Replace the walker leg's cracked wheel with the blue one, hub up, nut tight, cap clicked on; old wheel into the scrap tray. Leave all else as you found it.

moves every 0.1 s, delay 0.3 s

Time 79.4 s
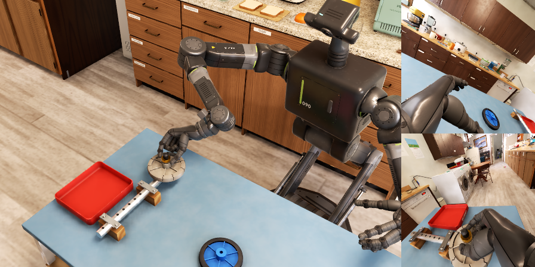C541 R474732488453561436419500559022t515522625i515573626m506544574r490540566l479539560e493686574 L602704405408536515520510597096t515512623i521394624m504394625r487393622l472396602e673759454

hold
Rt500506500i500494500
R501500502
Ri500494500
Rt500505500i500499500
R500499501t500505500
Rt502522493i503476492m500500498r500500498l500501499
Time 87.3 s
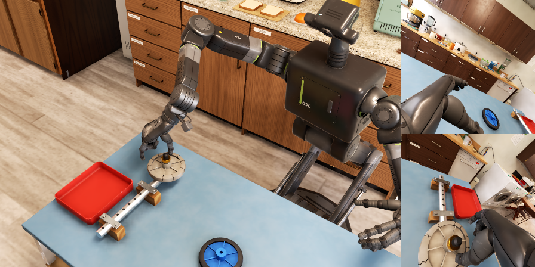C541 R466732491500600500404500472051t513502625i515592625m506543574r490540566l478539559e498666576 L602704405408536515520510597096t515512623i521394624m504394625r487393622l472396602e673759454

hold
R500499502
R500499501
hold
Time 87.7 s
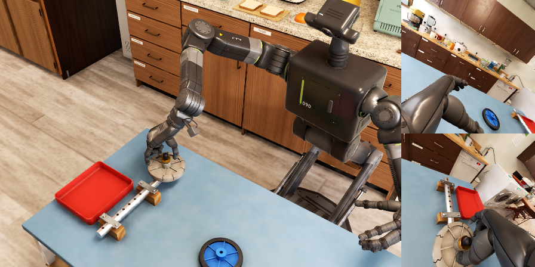C541 R470732486500600500404500472050t514502624i515592625m506543574r490540566l478539559e498668571 L602704405408536515520510597096t515512623i521394624m504394625r487393622l472396602e673759455

R500499500
hold
hold
hold
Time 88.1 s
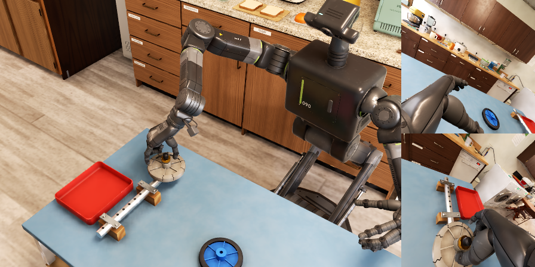C541 R470732486500600500404500472050t515502624i515592625m506543574r490540566l478539559e498668571 L602704405408536515520510597096t515512623i521394624m504394625r487393622l472396602e673759455

R502499503497503501500t500505500i500494500
R504499504494505501500t500511500i500488500
R507499506491508501500t500512500i500488500
R509499507489510502500t500511500i500488500
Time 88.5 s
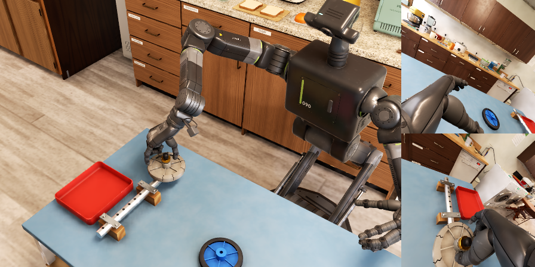C541 R470732486500600500404500472050t515503624i515592625m506543574r490540566l478539559e498668571 L602704405408536515520510597096t515512623i521394624m504394625r487393622l472396602e673759455

R508499506488511502500t500510500i500495500
R505499505488511502500i500495500
R503499504488511502500t500502500i500496500
R503500503488512502500t500498500i500499500
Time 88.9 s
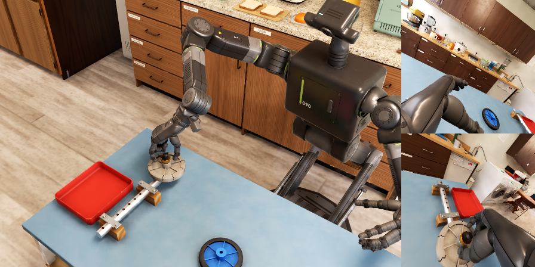C541 R473732487497599486401494485030t515515625i515577625m506543574r490540566l478539559e498668575 L602704405408536515520510597096t515512623i521394624m504394625r487393622l472396602e673759455

R502500503487513502500t501510498i501488498m500500499r500500499l501500499
R502500503487512503500t500502500i500499500m500500501r500500501l501500500
R501500503487512503500t501509498i501491498m500500499r500500499
R502500503487512502500t499496501i499504501m500500501r500500501
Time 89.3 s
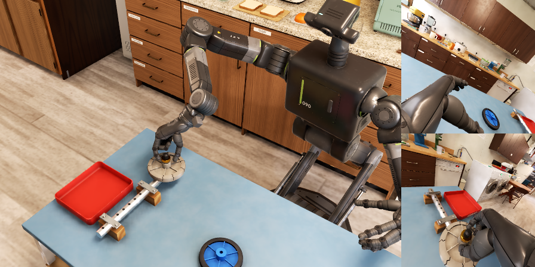C541 R474732488490595470401490503025t515519625i515574625m506543574r490540566l478539559e497669578 L602704405408536515520510597096t515512623i521394624m504394625r487393622l472396602e673759455

R502500503487512502500
R502500502487512502500
R502500502487513502500e499504494
R502500502487513503500
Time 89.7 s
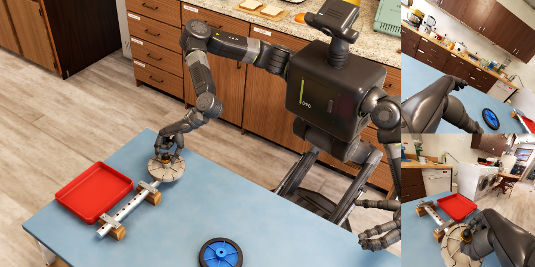C541 R474732488480587454403489523017t515524624i515570625m507543574r490540566l479539559e496671579 L602704405408536515520510597096t515512623i521394624m504394625r487393622l472396602e673759455

R502501502487512503500i500499500
R501501502487512502500
R501500502487512502500
R501500502488510502500
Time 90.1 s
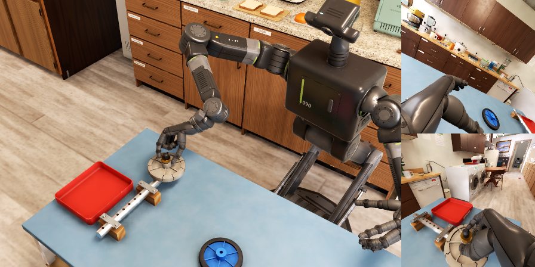C541 R474732488467576444410492542022t515521625i515573626m507543574r490540566l479539559e495674576 L602704405408536515520510597096t515512623i521394624m504394625r487393622l472396602e673758455

R502501502492507502500
R501500501495505501500
R501499501497503500500
hold
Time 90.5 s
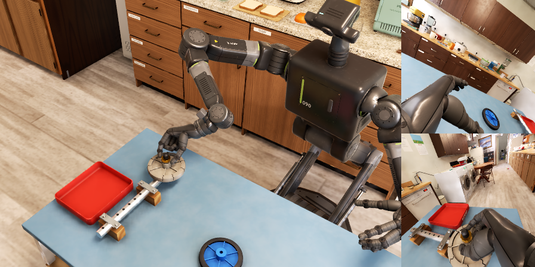C541 R474732488456564437418499557022t515521625i515572626m507543574r490540566l479539559e495677573 L602704405408536515520510597096t515512623i521394624m504394625r487393622l472396602e673758455

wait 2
R500499501
Rt500504500i500496500
R500500501t500506500i500494500
R500500502t500506500i500493500
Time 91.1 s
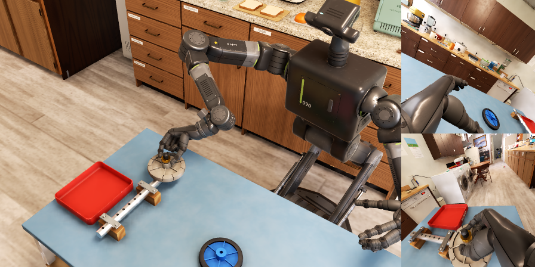C541 R474732488453562437420500560022t515521625i515572626m507543574r490540566l479539559e495678572 L602704405408536515520510597096t515512623i521394624m504394625r487393622l472396602e673758455

Rt500506500i500498500
Rt500505500
Rt501512497i502486496m500500499r500500499
Rt504533486i506464484m500500497r500500497l500500498
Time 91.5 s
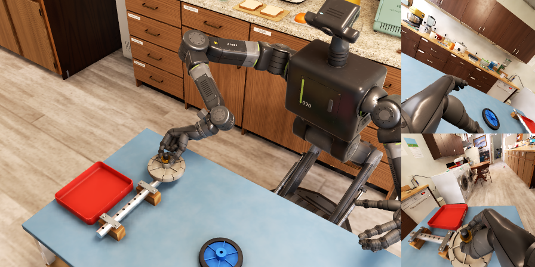C541 R474732488453562437420500560015t515526625i515568626m507543574r490540566l479539559e495679572 L602704405408536515520510597096t515512623i521394624m504394625r487393622l472396602e673758455

Rt507550470i511449467
Rt508553465i512447462m500500497r500500497l500500497
Rt509553465i512447461m500500497r500500497
Rt509550466m500500497r500500497l501500498
Rt509547469i513443461m500500497r500500497l501501498
Rm500500497r500500497l501501498
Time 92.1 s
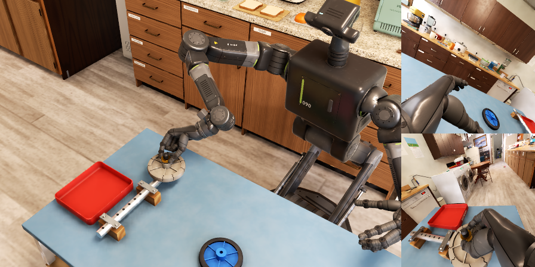C541 R474732488454562436419501559010t514531624i515568625m507543571r490540564l479540557e495679572 L602704405408536515520510597096t515512623i521394624m504394625r487393622l472396602e673758455

R497498505500500501500
R497498505500493501500m500500497r500501497l500500498
R496498506500485500500
R495498507499482500500m500500497l499500498
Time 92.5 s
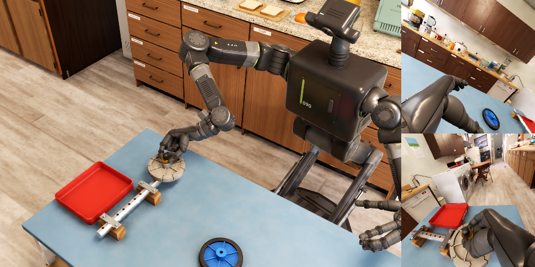C541 R475732487454562436419500559008t515534623i515571624m507544568r490540560l479540554e495679572 L602704405408536515520510598096t515512623i521394624m504394625r487393622l472396602e673758455

R495498506499481500500
R495498505500481500500t507547469i514443463m500501498r499501499l500501499e500501535
R494498505500480500500e501502536
R494498505499480500500e503504533
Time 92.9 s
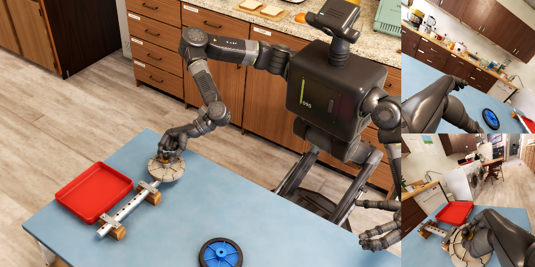C541 R475733488466562429410500544009t516533623i515570624m507544565r491541558l479540552e494679581 L602704405408536515520510597096t515512623i521394624m504394625r487393622l472396602e673758455

R494498504499481500500m500501500r500501499l500501499e502509532
R493498504500481500500e502514531
R493498503500481500500e502513527
R493499503499481500500e504511522
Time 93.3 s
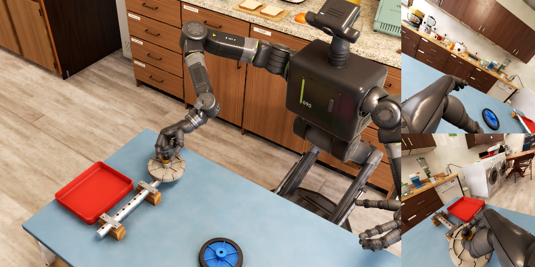C541 R475733488487562422401500516009t516533623i515570624m507545563r490542557l478541551e494680594 L602704405408536515520510597096t515512623i521394624m504394625r487393622l472396602e673759455

R493499502499480500500e503509518
R493499502500480500500e502503512
R493498501500482500500e501499506
R494498501499489500500
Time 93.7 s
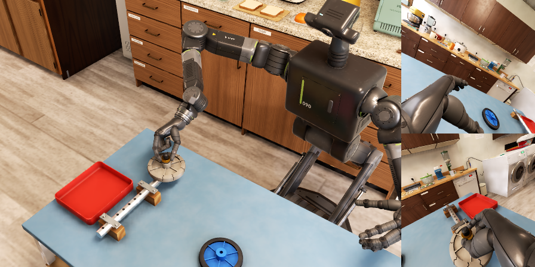C541 R474733488510562422401500487009t515533623i515570624m507545563r490542556l478542551e495685605 L602704405408536515520510597096t515512623i521394624m504394625r487393622l472396602e673759454

hold
R495498501
hold
Rt505538480i510453476
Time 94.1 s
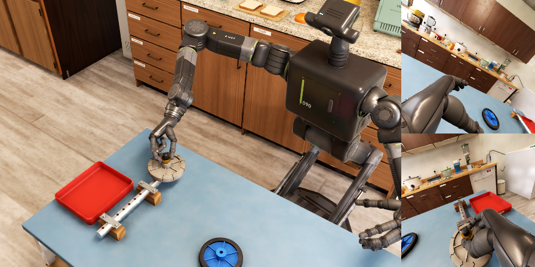C541 R474733488529562427407500464009t515533623i515570624m507545563r490542556l478542551e495686608 L602704405408536515520510597096t515512623i521394624m504394625r487393622l472396602e673759455

Rt501514495i503482496
R496497501t500499500i500501500
Ri500503500
Rt500502499i499505500
Rt500501499
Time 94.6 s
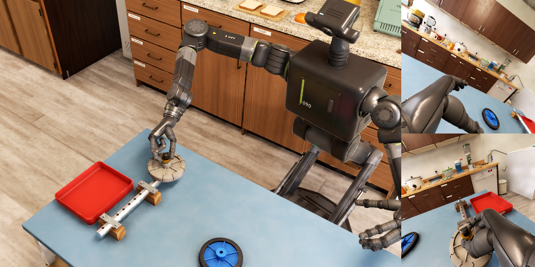C541 R474732488529561427407500463011t515531624i515568624m507545563r490542556l478542551e495686608 L602704405408536515520510597096t515512623i521394624m504394625r487393622l472396602e673759455

Rt501496499i500507500m500499502r500499502l500499501
Rt500484500i500513501m500499505r500497503l501497503
Rt500476500i500518501m500500506r500498506l501498505
Rt500476500i501520501m500500506l500499503
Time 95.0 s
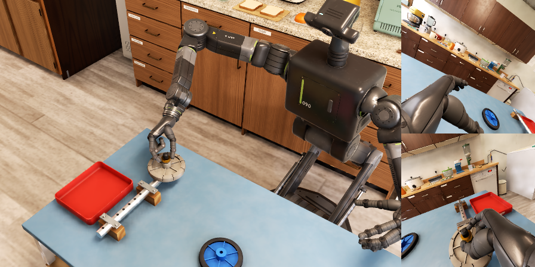C541 R473732488529561427407500463016t515528624i514572624m507545563r490542556l478542551e495685608 L602704405408536515520510597096t515512623i521394624m504394625r487393622l472396602e673759455

Rt500487500i501512500m500500506r500500503l500501504
Ri501504500r500500502l500499504
Rt500500501i500498500m500499503r500500502l501499504
Ri500497500r500500502
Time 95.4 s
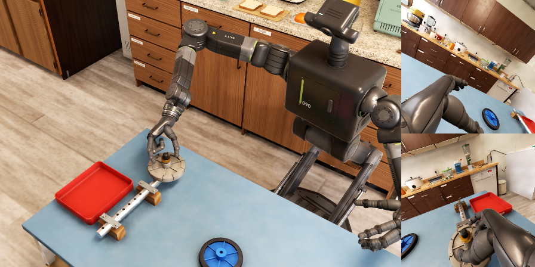C541 R473732489529561426407500464046t515506624i514591625m507545569r490540561l478540555e495685608 L602704405408536515520510597096t515512623i521394624m504394625r487393622l472396602e673759455

Ri500496500r500500502
Rm500500501r500500502
hold
hold
R501498500504500501500
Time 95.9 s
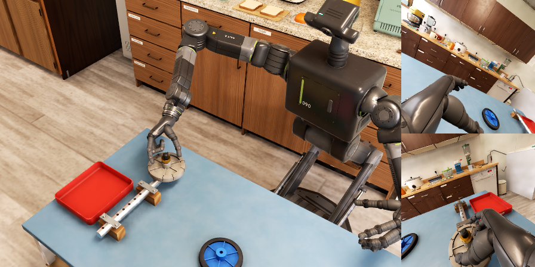C541 R473732489529561426407500463051t515502625i515592625m507543574r490540565l479539559e495685608 L602704405408536515520510597096t515512623i521394624m504394625r487393622l472396602e673759455

R501497499508501503500e499493493
R500496498512501504500
R500498498515501505500
R500497497517502506500e499486483
R501497497517502506500
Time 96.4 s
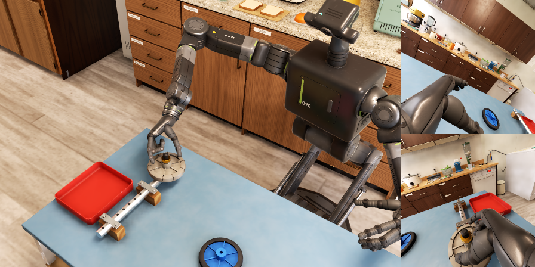C541 R473732488527566430407500464050t515502625i515591625m507544574r490540566l479539559e495683607 L602704405408536515520510597096t515512623i521394624m504394625r487393622l472396602e673758455

R501497497517502506500e500486477
R500496497518501506500
R500498497518501506500
R499497497517502506500
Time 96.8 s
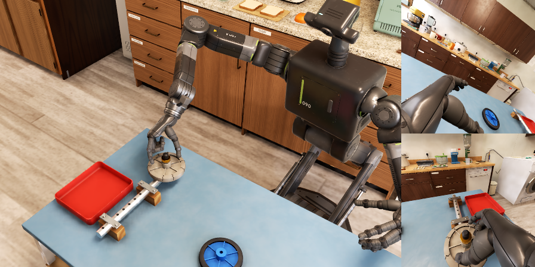C541 R473732488520582447406501466050t515502625i515591625m507544574r490540566l479539559e495678599 L602704405408536515520510597096t515512623i521394624m504394625r487393622l472396602e673759455

R498498497517502506500
R497498496518501506500
R497499496517501506500
R497499496514502505500
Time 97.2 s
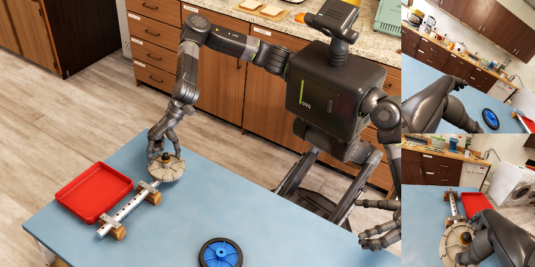C541 R472732487511594469405501469050t515502625i515591625m507544574r490540566l479539559e496670588 L602704405408536515520510597096t515512623i521394624m504394625r487393622l472396602e673759454

R498499498511501504500
R499500499508501503500
hold
R499499501
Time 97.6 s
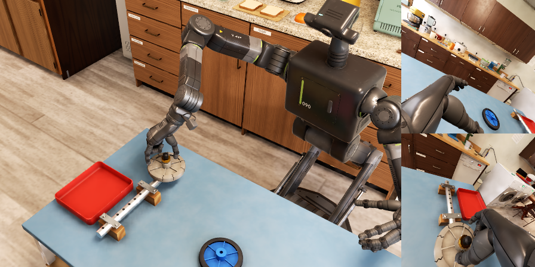C541 R470732486503600493404501471050t515502625i515591625m507544574r490540566l479539559e499666574 L602704405408536515520510597096t515512623i521394624m504394625r487393622l472396602e673759454

hold
hold
hold
hold
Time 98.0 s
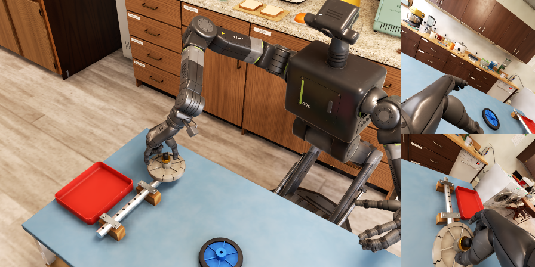C541 R469732486500600500404500472050t515502625i515591625m507544574r490540566l479539559e500665570 L602704405408536515520510597096t515512623i521394624m504394625r487393622l472396602e673759454

hold
R500499502
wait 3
R500499488
R499499476
R493499482
R488499498
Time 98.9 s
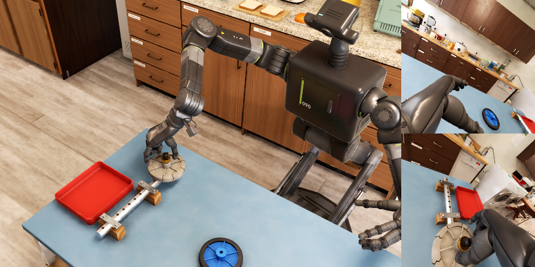C541 R469732485500600500404500472050t515502625i515591625m507544574r490540566l479539559e500665570 L602704405408536515520510597096t515512623i521394624m504394625r487393622l472396602e673759454

R491499514
R496499523
R494499526
R490499526t494502500
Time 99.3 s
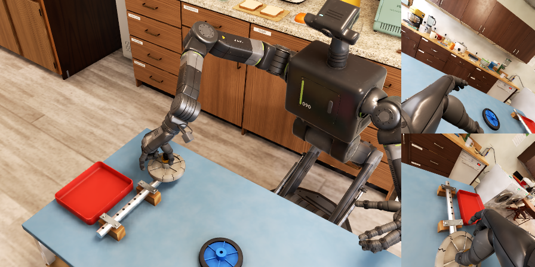C541 R466732480500600500404500472050t515502625i515591625m507544574r490540566l479539559e501666564 L602704405408536515520510597096t515512623i521394624m504394625r487393622l472396602e673759454

R498499521t491506500e494506520
R511499512t493509500e496505513
R517500496t498503500
R514499483t501500500
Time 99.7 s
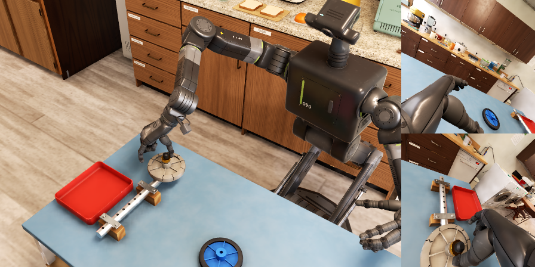C541 R464732489500600500404500472054t516498624i515591625m507544574r490540566l479539559e499666573 L602704405408536515520510597096t515512623i521394624m504394625r487393622l472396602e673759454

R508498485
Rt502499500
R500499501
hold
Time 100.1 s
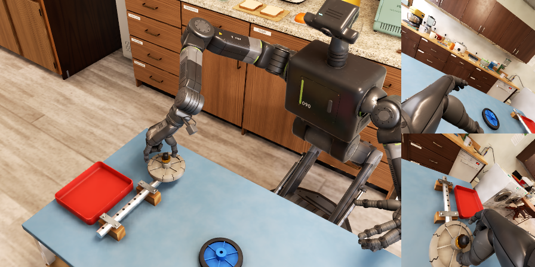C541 R470732486500600500404500472049t514503624i515591625m507544574r490540566l479539559e498667573 L602704405408536515520510597096t515512623i521394624m504394625r487393622l472396602e672759454

Rt500503500i500497500
R503497503497501500500t500505500i500495500
R506494505494503499500t500505500i500495500
R508492507491505499500t500505500i500495500
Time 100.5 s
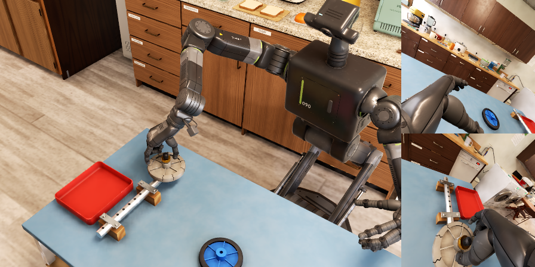C541 R470732486500600500404500472050t515503624i515591625m507544574r490540566l479539559e498667571 L602704405408536515520510597096t515512623i521394624m504394625r487393622l472396602e673759454

R508492507490506499500t500505500i500495500
R506495506490506499500i500495500
R503497504489506499500t500504500i500495500
R500498503488507499500t500504500i500495500
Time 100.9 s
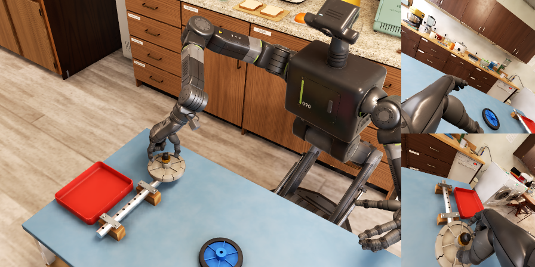C541 R472730487501600490403498477041t515508624i515585625m507544574r490540566l479539559e498667575 L602704405408536515520510597096t515512623i521394624m504394625r487393622l472396602e673759454

R500498503486508499500i500495500
R501498504484508499500t500504500i500495500
R501498504484508499500t500504500i500495500
R501499504485508499500t500504500i500495500
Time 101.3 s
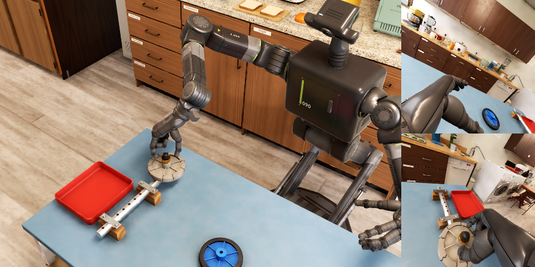C541 R473729488500596473401497487033t515513624i515579625m507544574r490540566l479539559e497668582 L602704405408536515520510597096t515512623i521394624m504394625r487393622l472396602e673759454

R501499503485509498500t500504500i500495500
R501499503485508498500t500504500i500495500
R501499503487507499500t500504500i500495500
R501498502490506500500t500504500i500495500e499504506
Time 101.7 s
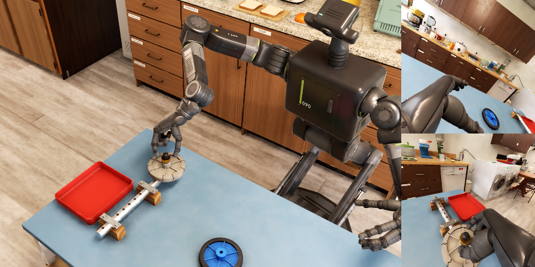C541 R473728488497588452400497500026t515518624i515573625m507544574r490540566l479539559e495672588 L602704405408536515520510597096t515512623i521394624m504394625r487393622l472396602e673759454

R500498501493504500500t500504500i500495500
Rt500504500i500495500
R501500501t500504500i500495500
Rt500504500i500495500
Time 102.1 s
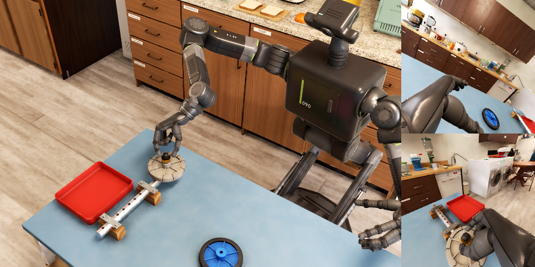C541 R473727488493578438401499511018t515522624i515567625m507544574r490540566l479539559e495676592 L602704405408536515520510597096t515512623i521394624m504394625r487393622l472396602e673759455

Rt500505500i500495500
Rt500505500i500498500
Rt500505500i500500499
Rt500505500i500500499
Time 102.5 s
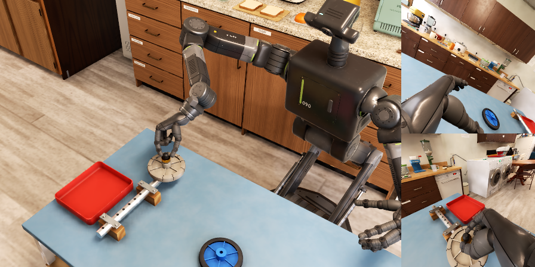C541 R473727488493577437401500511011t515527624i515562626m507544574r490540566l479539559e494676593 L602704405408536515520510597096t515512623i521394624m504394625r487393622l472396602e673759455

Rt500505500
Rt500503499i501495499
Rt501507497i502489497m500500497r500501498l500500498
R500498501t501512496i503484495r500500497l501500497
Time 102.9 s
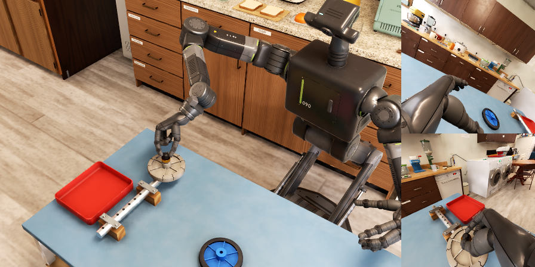C541 R473727488493577437401500511007t515531625i515562625m507544575r490540566l479539559e495676593 L602704405408536515520510597096t515512623i521394624m504394625r487393622l472396602e673759455

R500492501t501513496m500500497
R500485501m500500497r500500497l501501497
R497483504499501500500m500500497r500500497
R491487507500502500500i501487496m500500497l500500498
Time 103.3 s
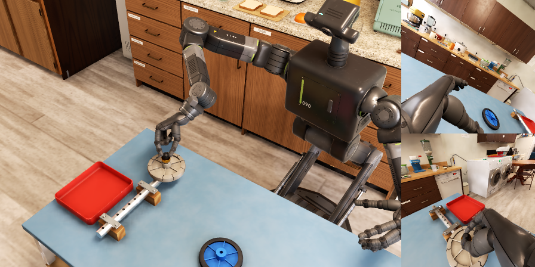C541 R473727488493577437401500511005t515532624i516560625m507544572r490540563l479539557e495676593 L602704405408536515520510597096t515512623i521394624m504394625r487393622l472396602e673759455

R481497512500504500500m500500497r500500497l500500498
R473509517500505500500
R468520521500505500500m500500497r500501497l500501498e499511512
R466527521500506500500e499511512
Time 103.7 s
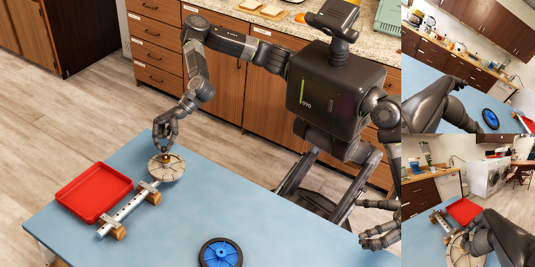C541 R471721490491577437401500513005t515532624i516559625m507544569r490540560l479540555e495674594 L602704405408536515520510597096t515512623i521394624m504394625r487393622l472396602e673759455

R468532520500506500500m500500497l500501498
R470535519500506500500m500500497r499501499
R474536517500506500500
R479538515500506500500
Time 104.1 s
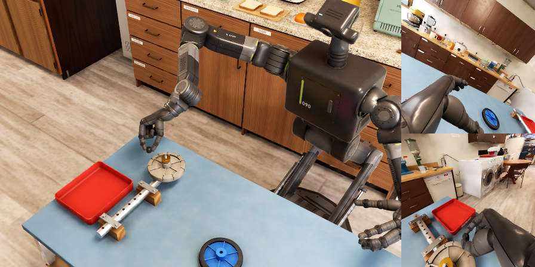C541 R457731498487577438402500521005t515532624i516559625m507544566r490541557l479540552e495678599 L602704405408536515520510597096t515512623i521394624m504394625r487393622l472396602e673759454

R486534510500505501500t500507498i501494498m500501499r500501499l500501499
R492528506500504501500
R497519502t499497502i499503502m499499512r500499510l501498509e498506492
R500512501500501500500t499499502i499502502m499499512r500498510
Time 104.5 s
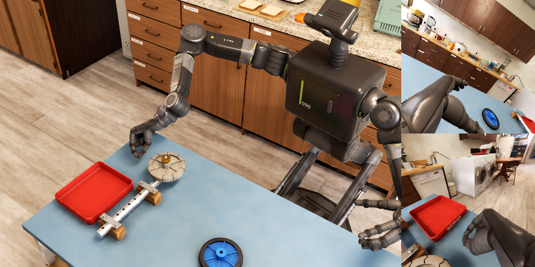C541 R446747505482578440404500529000t516540622i517551623m507544563r490541557l478541551e493686600 L602704405408536515520510597096t515512623i521394624m504394625r487393622l472396602e673759454

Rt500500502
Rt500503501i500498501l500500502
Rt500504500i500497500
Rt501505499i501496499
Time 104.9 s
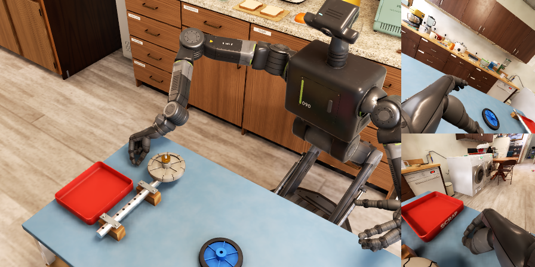C541 R444755505480577440405500532000t515538624i516553625m506543573r490540565l479539559e493689598 L602704405408536515520510597096t515512623i521394624m504394625r487393622l472396602e673759454

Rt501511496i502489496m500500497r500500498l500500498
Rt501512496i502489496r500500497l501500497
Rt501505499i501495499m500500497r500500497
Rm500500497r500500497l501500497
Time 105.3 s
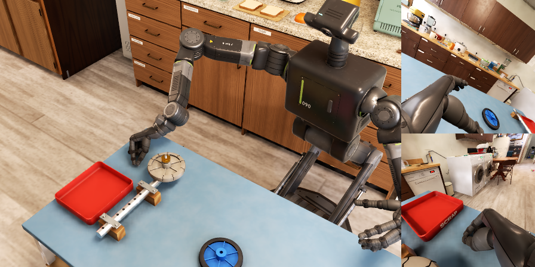C541 R444755505480577440405500532000t515541625i517552626m506544574r490540566l479539560e492690598 L602704405408536515520510597096t515512623i521394624m504394625r487393622l472396602e673759454

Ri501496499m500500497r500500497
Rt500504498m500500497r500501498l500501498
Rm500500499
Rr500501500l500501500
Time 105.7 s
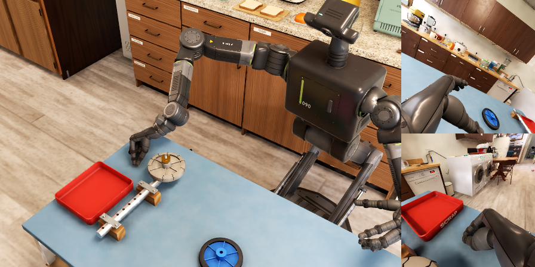C541 R444755505480577440405500532000t515541625i517552626m506544570r490540562l479539556e492690598 L602704405408536515520510597096t515512623i521394624m504394625r487393622l472396602e673759454

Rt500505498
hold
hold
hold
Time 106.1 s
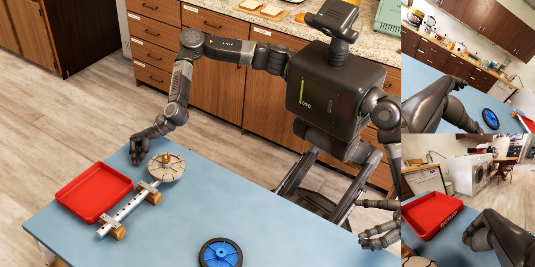C541 R444755505480577440405500532000t515540624i517552626m506544568r490541561l479540555e492690598 L602704405408536515520510597096t515512623i521394624m504394625r487393622l472396602e673759454

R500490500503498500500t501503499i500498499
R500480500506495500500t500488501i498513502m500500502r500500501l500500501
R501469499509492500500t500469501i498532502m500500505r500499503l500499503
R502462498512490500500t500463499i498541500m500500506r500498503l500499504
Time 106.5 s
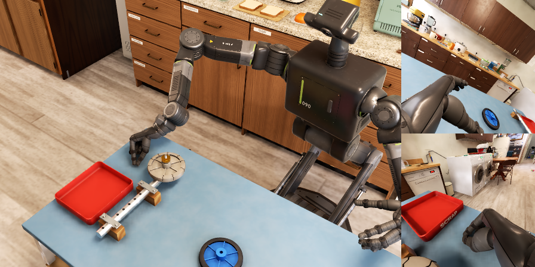C541 R444755505480578440405500532000t515541624i517552626m506544568r490541561l479540555e492690598 L602704405408536515520510597096t515512623i521394624m504394625r487393622l472396602e673759454

R504457496514488500500t500471499m500500504r500499503l500499503e503483499
R506458494514488499500r500500502
R509459492514488499500
R513459489514487500500t500499500r500501501
